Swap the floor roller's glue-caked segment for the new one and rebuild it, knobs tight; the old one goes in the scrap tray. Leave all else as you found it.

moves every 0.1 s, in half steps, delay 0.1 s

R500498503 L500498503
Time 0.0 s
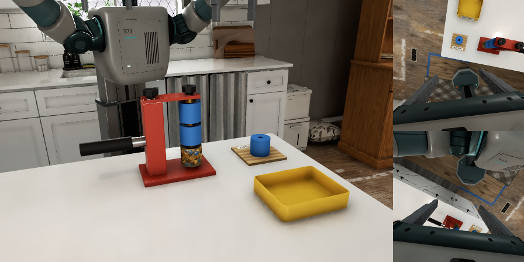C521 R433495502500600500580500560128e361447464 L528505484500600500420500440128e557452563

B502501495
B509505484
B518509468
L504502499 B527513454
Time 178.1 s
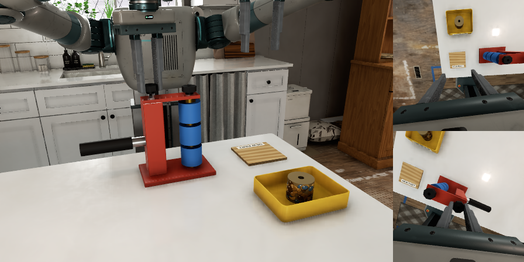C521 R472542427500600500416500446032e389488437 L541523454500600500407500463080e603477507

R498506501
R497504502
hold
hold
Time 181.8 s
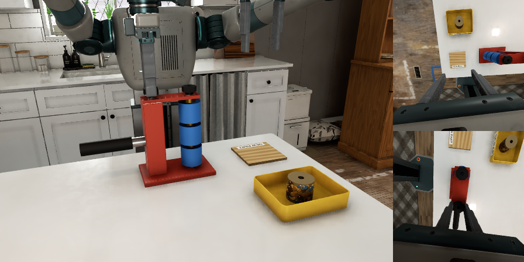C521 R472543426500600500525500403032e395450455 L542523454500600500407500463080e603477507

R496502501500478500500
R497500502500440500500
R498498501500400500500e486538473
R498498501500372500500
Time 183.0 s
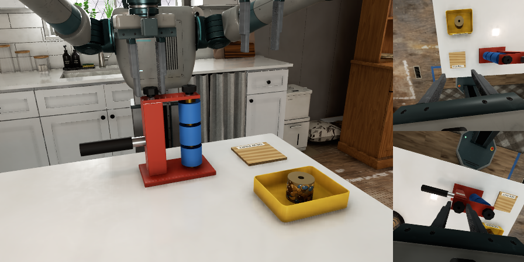C521 R472544426500600500587500550046e389467445 L541523454500600500407500463080e603477507

R497498502500358500500e498540481
R497498502500358500500
R500498503500358500500e502540483
R500500503500356500500
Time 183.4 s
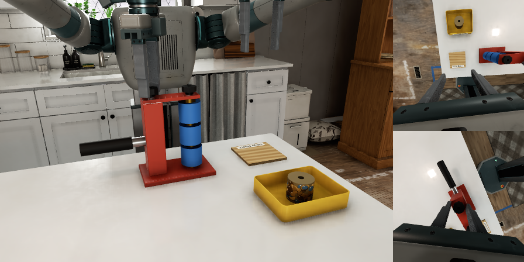C521 R472544426500600500511500599046e388475441 L541523454500600500407500463080e603477507

R498500501500356500500e504536486
R498500501500356500500
R498498501500356500500
R498498504500356500500e504532489
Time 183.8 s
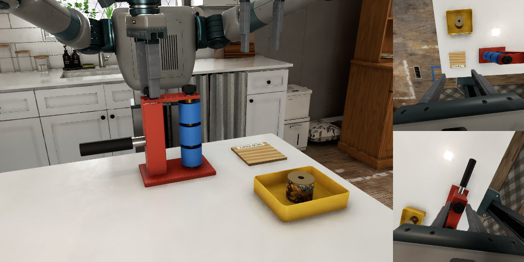C521 R472544426500600500442500581046e388480440 L541523454500600500407500463080e603477507

R500498503499358498500
R497498502500358500500
R498498501500356500500e503530490
R498500501500356500500
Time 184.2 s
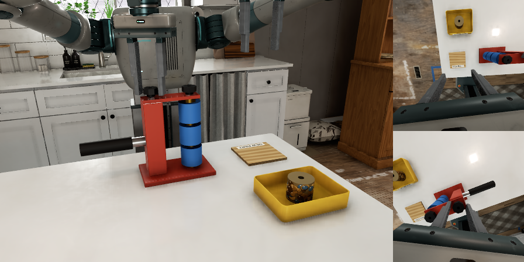C521 R472544426500600500401500511046e388485438 L541523454500600500407500463080e603477507

R500498503500356500500
R498500504500358500500e507528492
R500498503500366500500
R497500502500404500500
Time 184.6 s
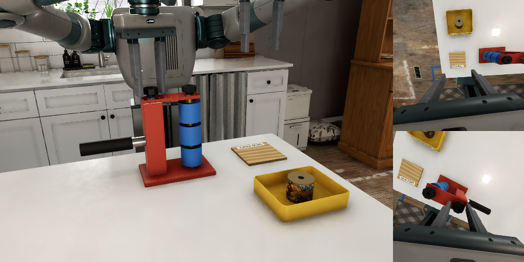C521 R472544426500600500425500434046e389490436 L541523454500600500407500463080e603477507

R498498501500448500500
hold
hold
hold
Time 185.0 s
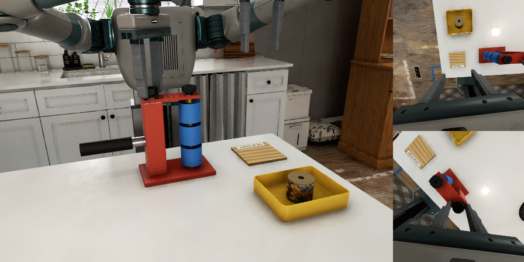C521 R472544426500600500450500413046e389492436 L541523454500600500407500463080e603477507

hold
R497498502500506500460
R497498502499520498460
R497498502499558498460
R497498502499598498490e498482504
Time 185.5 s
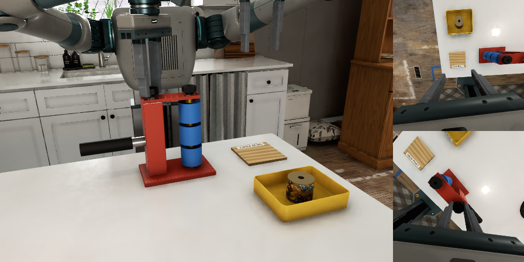C521 R472544426500600500444500417032e389492436 L541523454500600500407500463080e603477507

R497498502500626500490
R497498502499638498490e498472507
R497498502499642498500
R497498502499644498500e499472508
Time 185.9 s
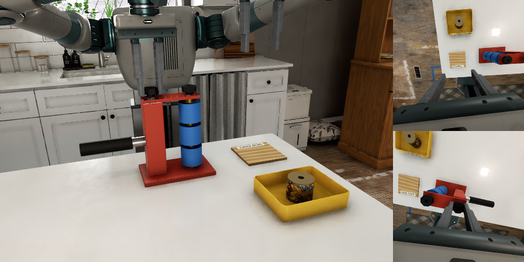C521 R472544426500600500404500473032e389489437 L541523454500600500407500463080e603477507

R497498502499644498500
R498498501499644498500e500470510
R498498501500644500500
R498498501498644501500
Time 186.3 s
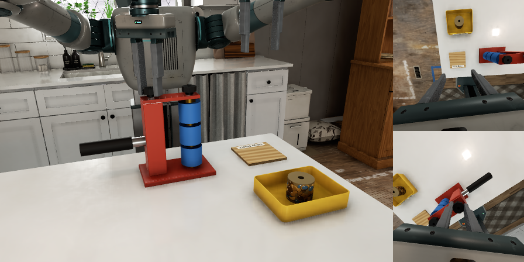C521 R472544426500600501422500562032e388482439 L541523454500600500407500463080e603477507

R498498501498644501500e503468510
R498498501498644501500
R498498501498644501500e504466512
R498498501498644501500e506464513
